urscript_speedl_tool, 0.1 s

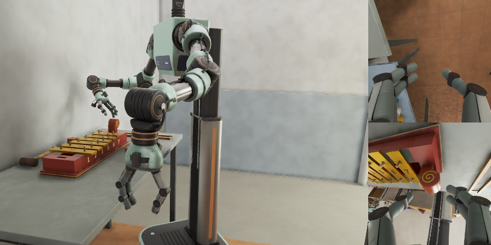R -426 288 1618, 54 73 -42, 40 22 89, 66, tips 0 -42 145, 12 41 146, -12 41 146. L -90 319 605, -4 100 -2, 93 3 -37, 49, tips 0 34 146, 12 -32 146, -12 -32 147. Base. Camera 1222, 0 20 98, 100 -2 0

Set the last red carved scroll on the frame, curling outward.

speedl(in_tool([-0.060, 0.060, 0.012, 0.00, 0.00, 0.00]), a=5) # right
rq_move(120) # right
set_thumb([0.000, 0.000, 0.000]) # right
set_index([0.000, 0.000, 0.000]) # right
set_middle([0.000, 0.000, 0.000]) # right
speedl(in_tool([0.000, 0.000, 0.000, 0.00, 0.00, 0.00]), a=5) # left
rq_move(156) # left
set_thumb([0.000, 0.000, 0.000]) # left
set_index([0.000, 0.000, 0.000]) # left
set_middle([0.000, 0.000, 0.000]) # left
set_base([0.000, 0.000, 0.00])
